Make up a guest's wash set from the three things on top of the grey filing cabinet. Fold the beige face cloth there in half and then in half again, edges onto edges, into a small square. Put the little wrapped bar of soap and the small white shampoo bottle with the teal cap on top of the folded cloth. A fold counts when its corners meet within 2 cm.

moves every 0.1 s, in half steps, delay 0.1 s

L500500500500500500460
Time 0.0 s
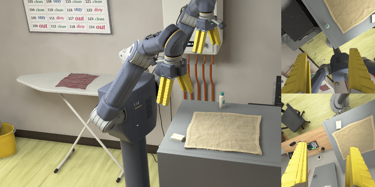C526 R518675588500600500572500569110e489655659 L564667690500600500428500431110e555647766

R483494485492500507500 L500502498500502500460
R455486461483500515500 L498506496500506500460
R436478449476498522500 L496510494500508500460
R426472445474498526500e498500498 L495512492500510500460
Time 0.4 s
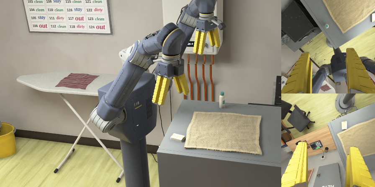C526 R510673581491599489571514569110e489655658 L563668689500600500425500433086e555648766

R420464452474500532500e496498496 L493516492500510500469
R412456454477502536500 L493518490500508500500
R407450461477504540500 L493518488500508500500
R399442467479506544500 L495518488500510500500
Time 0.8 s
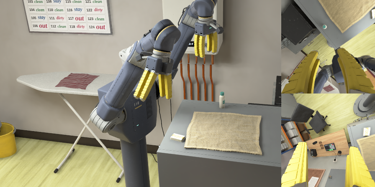C526 R492664571467590473565543563110e489655657 L562672687500600500421500439056e558649765

R394430480481510547500e502504494 L493518490500510500500
R391420488484514551500e501504492 L493518488500508500500
R390410502486518555500e505506490 L493518488500508500500
R391400518490524559500e509510489 L495518488500508502500
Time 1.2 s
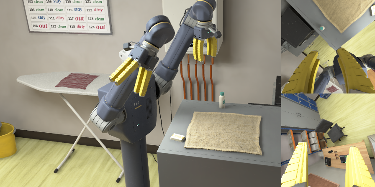C526 R468647568435569468549570551110e489656655 L560676684500600500417500444056e560650764

R396388538492530561500e511512485 L493516490500510502500
R404378555497536562500e513514483 L493518490500510500500
R423378578501544562500e517518481 L493518490500508500500
R445382600502554558500 L495518488500508500500
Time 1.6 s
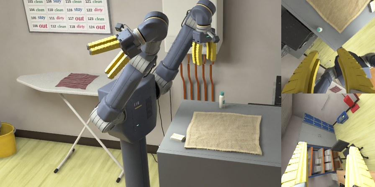C526 R448622580406533487526588539110e490659652 L559680682500600500413500450056e562652762

R477392622504562554500 L495518488498510500500
R506402638506570550500 L491518489500510500500
R539416646503576546500e530538470 L493518490500508500500
R567430646501580540500e525538464 L493518488500508500500
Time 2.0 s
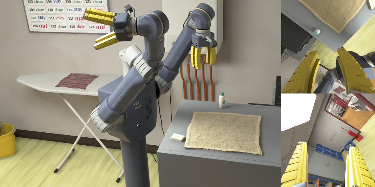C526 R448601608406498534510594533110e496665646 L558684680500600500410500456056e564653761

R594448639497584536500e521542452 L493518490500508500500
R622466631492588533500e514544447 L493518488500510500500
R643488614488590527500e506544439 L495518488500510500500
R657508593484590521500e495542434 L495518488500508500500
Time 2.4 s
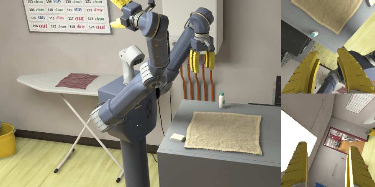C526 R471593636445483582506597524110e500673637 L556688677500600500407500462056e566655759

R665532566477590518500e485540431 L493518490500508500500
R669552540471588516500e475536432 L493518488500510500500
R663570510465584517500e465530430 L493518488500510500500
R653584483459578515500e455524435 L493518490500508502500
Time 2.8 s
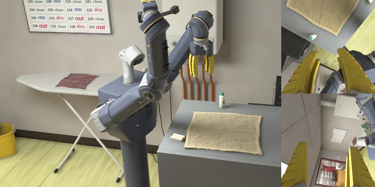C526 R506603646505499600502600501110e496681623 L555692675500600500405500469056e567656757

R635592458457574517500 L493518490500508502500
R618598437455570521500 L493518490500510500500
R594600419456566529500 L493518488500510500500
R571598407463566539500 L493518488500508500500
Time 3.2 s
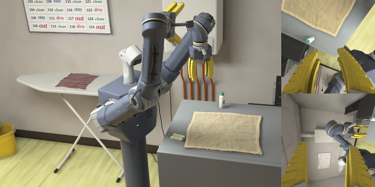C526 R532623634549533581480594473110e484683611 L553696673500600500403500475056e569658755

R549594398467566545500 L493518488500508500500
R530590394469564544500 L493518490500508500500
R508578393471560540500 L493516490500510500500
R493566400475554536500 L493516490498510500500
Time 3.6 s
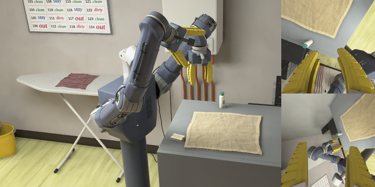C526 R540642612562565543440575473110e471681606 L552699671500600500402500482056e570659752

R481556405476550534500 L495518488500508500500
R469550408476548534500e442468506 L495518490500508500500
R459544411476548534500e441462512 L493518488500508500500
R450536415476546532500e445462518 L493516490500508500500
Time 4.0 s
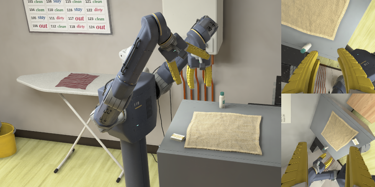C526 R534653592553584509416554488110e459675607 L551703668500600500401500488056e572661750

R446528422478544530500e454462523 L493518488500510500500
R441522428480542530500e460460529 L495518488500510500500
R435516435480540530500e466460535 L493518490500508500500
R433508441480540528500e473462536 L493518490500508500500
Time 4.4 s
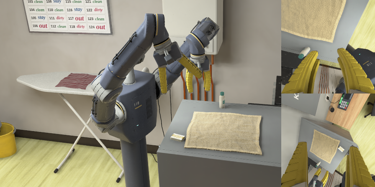C526 R521658576532593482406534509110e451667613 L549707666500600500400500495056e572663747

R447516460486532523460e476474524 L493518490500510500500
R479540491497516516460e474496500 L495518488500510500500
R507564518505504510460 L493518488500508500500
R518578529509500507500 L493520490500508500500
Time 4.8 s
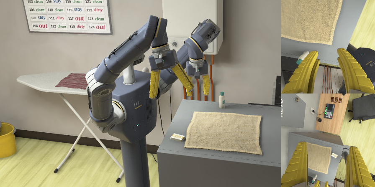C526 R516666573517595474405523522105e445665613 L548711663500600500400500501056e573664745

R518584533511500507460 L493518490498508500500
R520586533513500507461e485536463 L495518490498510500500
R520586533512500505500e491536465 L495520490500510500500
R521586535512500505500 L493520490500508500500
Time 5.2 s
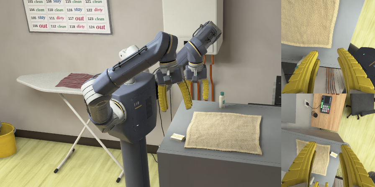C526 R520684580512597481404516523071e442673605 L547715661500600500400500508056e575666742

R519588535513500507500 L493518490500508500500
R520586533511500507500 L495518490500510500500
R520586533510498505500 L495520490500510500500
R518586533512498505500 L495520492500508500500
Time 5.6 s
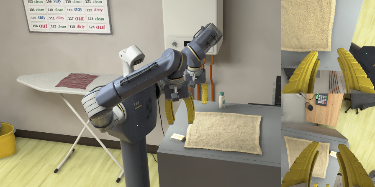C526 R524703587507599488403510524056e443684597 L546719659500600500401500515056e575668740

R518584531513500507500 L495518492500508500500
R516576527511500507500 L496518494500510500500
R512566521510500505500 L496516494500510500500
R507552516510500505500 L498512494500508500500
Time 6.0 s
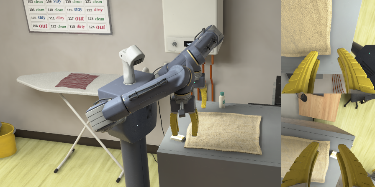C526 R527720593502600496403503525056e446694591 L545723658500600500402500522056e576670738

R505534510508500505500 L498508496500506500500
R504514506
R500502502502500500500
hold
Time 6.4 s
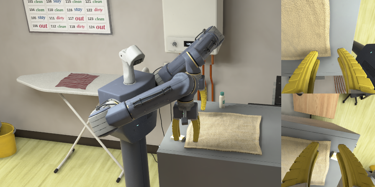C526 R528724594500600500403500525056e448696589 L544724657500600500403500525056e576671737

hold
R502512500 L502512502
R502526500 L502526502500502500500
R502536500 L504536500
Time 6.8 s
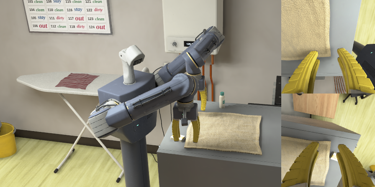C526 R528727594500600500403500525056e448698588 L545727658500600500403500525056e578672737

R500538500500502500500 L504538500
R500532502 L502532502
R502520502 L500520502
R500510502 L500510502
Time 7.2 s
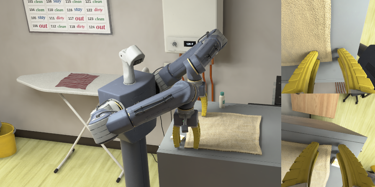C526 R528733595500600500403500525056e447703586 L545733658500600500403500525056e581675736

hold
hold
R500502498500500502483 L500504500500500502482
hold
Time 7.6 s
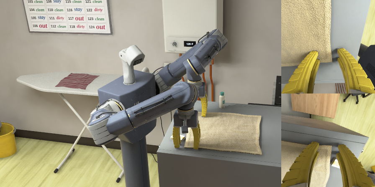C526 R528733595500600500403500525056e447703586 L545733658501600500403501525056e581675736

hold
hold
hold
hold
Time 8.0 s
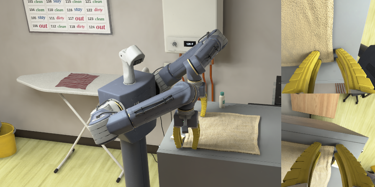C526 R528733595500600500403500525041e447703586 L545733658500600500403501525040e581675737

R500502500500500500483 L500502500502500502490
R506502500 L506502500502500502490
R512502497500500500490 L512502497500500500490
R518502495500500502490 L518504495500500500490
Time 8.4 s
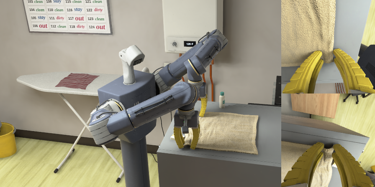C526 R529734594500600500403500525025e448703586 L546734658500600500403500525026e581675736

R518504495500500500490 L518504495500500500490
R516504495500500500490 L516504495500500500490
R514506495 L516506497500500500491
R514506497500500500490 L516506497500500500492
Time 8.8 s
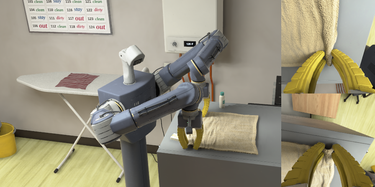C526 R533734593500600500403500525017e451703587 L550734657500600500403500526010e582676737

R514506497500500500491 L514506495500500500494
R508506497500500500491
R504506498500500500491
hold
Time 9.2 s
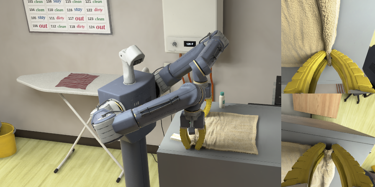C526 R535734593501600500403500525010e453703587 L551734656500600500403500525005e582677737

R500504498500500502495
R500504500500500502495 L502504500500500500490
R500504500
hold
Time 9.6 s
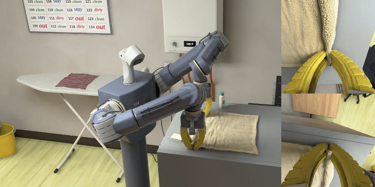C526 R535734593500600500403500526004e453703587 L551734656500600500403500525004e582677737

hold
R502492498500500500490 L502492500
R504476498 L504478498
R508458497 L508458497
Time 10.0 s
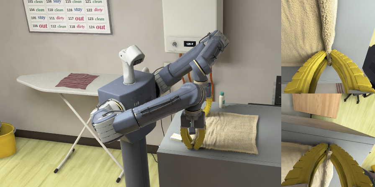C526 R535732593500600500403500526003e454701588 L552732656500600500403500525004e582676737

R510442497 L510442497
R512432497 L512432495
R514426495 L514426495
R516424495 L514424495
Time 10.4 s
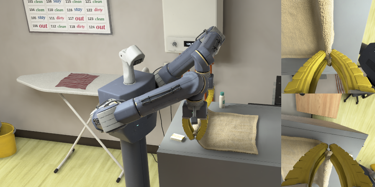C526 R538718592500600501403500526003e457691594 L555718655500600500403500525004e576670738

R518424495 L516424493
R520428493 L520430493
R520434493498500500500 L520436493
R518448495 L516448495
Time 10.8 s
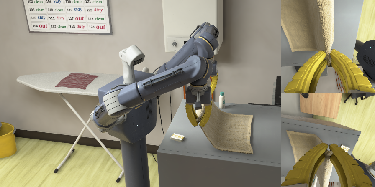C526 R542703590500600501403500526003e465679605 L558703654500600500403500525004e568664737

R512462495 L512460495
R506480496 L506480496
L502494498
hold
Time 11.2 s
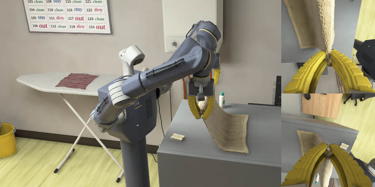C526 R543698590500600500403500526003e468676609 L560698653500600500403500525004e564662736

hold
hold
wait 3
R518510497 L516512497
R535522491 L532524494
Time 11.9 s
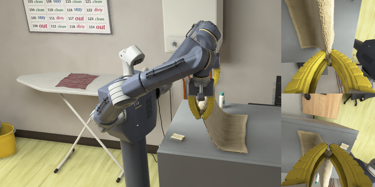C526 R544698590500600500403500526003e469676609 L561698653500600500403500525004e565663736

R551536486500498500500 L549538488
R557544484 L555548488
R557552484 L553554488500498500500
R557558486 L553558486
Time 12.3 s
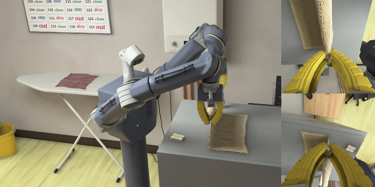C526 R554706587500600500403500525003e480683610 L570707651500600500403500525004e572668734

R553560486 L551558486
R551560486 L549558488
R551560486498498500500 L549560488
R549560488 L547558489
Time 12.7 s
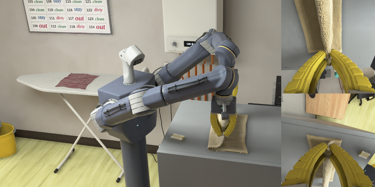C526 R567721584500600500403500524003e491691610 L583721648500600500403500525004e579676733

R545554489 L545552489500498500500
R541544489 L541542489
R531532492500498498500 L532530494
R522520494 L520518497
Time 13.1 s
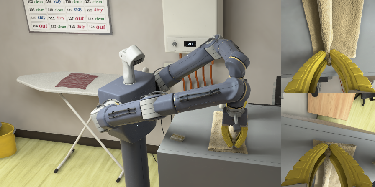C526 R575730582499600500403500524003e500698613 L591730646499600501403499524004e584682731

R510506497 L510508497
hold
L500500500
hold
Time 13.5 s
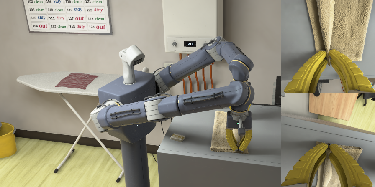C526 R577731581500600500403500523003e502699613 L593732645500600500403500524004e584683730

hold
hold
R500500500500500500534 L500500500500498500534
hold
hold
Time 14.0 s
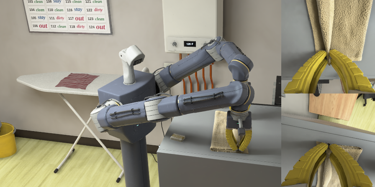C526 R577731581500600500403500523003e502699613 L592731646500600500403500523004e584683730

hold
hold
hold
hold
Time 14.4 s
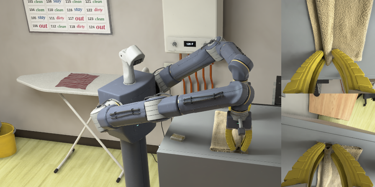C526 R577731581500600500403500523031e502699613 L592731646500600500403500523034e584683730

hold
R506498498 L506498500500500500497
R518496495 L518494497
R528494494498500498500 L528494494
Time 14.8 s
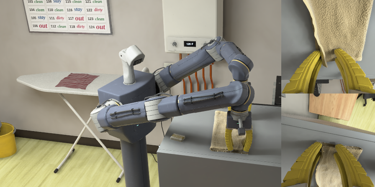C526 R578731581500600500403500523038e505700616 L593731645500600500403500523038e584683730

R536496493493500492500 L533498492
R533494492491500489500 L531496490
R531488490491500487500 L527488492
R525476492491500487500 L524476494
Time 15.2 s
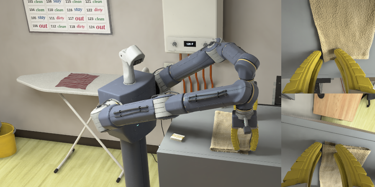C526 R585730579506600496403507523038e512702622 L600730644499600501403499523037e583684726

R518460497489500487500 L516460497
R506456498491488489516 L507456510500500498522
R494468500493468490500 L502466534
R486484503496454496500 L506474560
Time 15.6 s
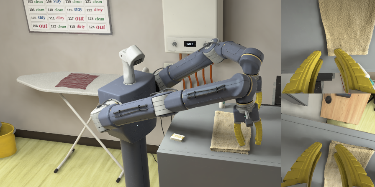C526 R588722579515598490403517516038e506697620 L603722645500600500403500523037e580681727

R478486504498448502500 L506472576
R475488508500448506500 L502468584
R473492508501448508500 L502468588
R470496504501448510500 L500468584
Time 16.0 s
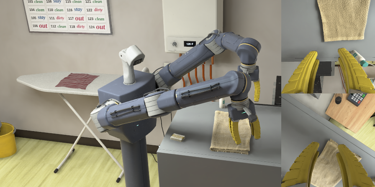C526 R583719580516599495404515478056e501694616 L604716661501600500403501523060e585674746

R470496504501448512500 L502468584
R470496506503448512500 L502468586
R471500508503448510500 L502470584
R470506506501448510500 L502470580
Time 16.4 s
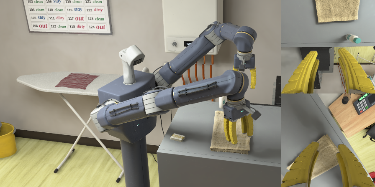C526 R577719581509600501418508443056e500693616 L604709680501600500403501523060e586670764

R468506506499448508500 L501472574
R472508506498448506500e470496478 L503478564
R476512504496448506500e472500478 L502484548
R484516501496448504500 L502488528
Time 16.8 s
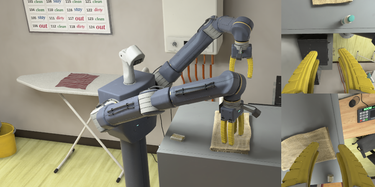C526 R571720582503600502446504416056e494692612 L604704695500600500403500523060e586668777

R490512501496448504500
R494508500496460504500 L500500504
hold
R500502500500496500500 L500500500
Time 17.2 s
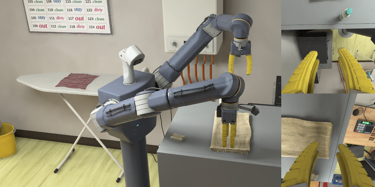C526 R569723582500600500476500403056e492691611 L604703697500600500403500523060e585667778

R500500500
hold
R504508502
R508520503
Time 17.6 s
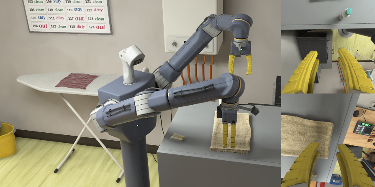C526 R569723582500600500476500403056e492692611 L604703697500600500403500523060e585667778

R508534503
R506542502
R502540500
R500532500
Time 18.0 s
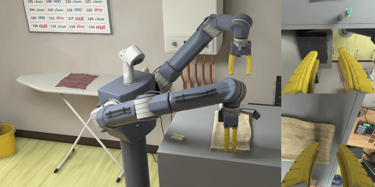C526 R570730583500600500476500403056e491696607 L604703697500600500403500523060e585667778

R500518500
hold
R500506500500500500483
hold
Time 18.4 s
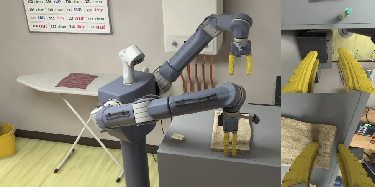C526 R570733583500600500476500403055e490697606 L604703697500600500403500523060e585667778

hold
hold
R500506498
hold
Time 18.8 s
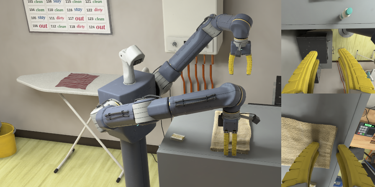C526 R570733583501600500476501403046e490697605 L604703697500600500403500523060e585667778

hold
hold
R500506500498500502490
R502506504498500502490
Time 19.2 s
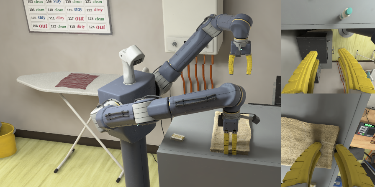C526 R570733583501600500476501403038e490697606 L604703697500600500403500523060e585667778

R503506510498500500490
R503506514500500500490
R505506514500500500490
R505508516500500502490
